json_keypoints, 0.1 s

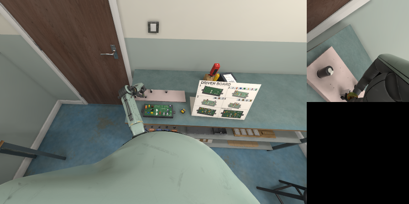R 658 240 80, 12 -40 -91, 99 15 6, 0, tips 19 43 148, 22 68 150, 8 54 76, -13 51 67. Base. Camera 98 17 899, 52 12 -84, 23 -97 0
{"arm": {"points": [644.1, 288.4, 189.0, 648.4, 238.5, 79.5, 668.1, 241.4, 80.8], "thumb": [19.3, 43.2, 148.4], "index": [21.8, 68.0, 150.2], "middle": [7.9, 53.6, 76.4], "ring": [-13.4, 51.3, 67.4]}, "base": [0.0, 0.0, 0.000]}

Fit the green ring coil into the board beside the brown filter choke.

{"arm": {"points": [623.0, 239.3, 197.9, 626.5, 188.3, 88.8, 646.7, 191.0, 90.1], "thumb": [20.4, 52.7, 145.6], "index": [23.6, 59.3, 147.4], "middle": [7.9, 54.0, 75.9], "ring": [-13.4, 51.3, 67.3]}, "base": [0.0, 0.0, 0.001]}
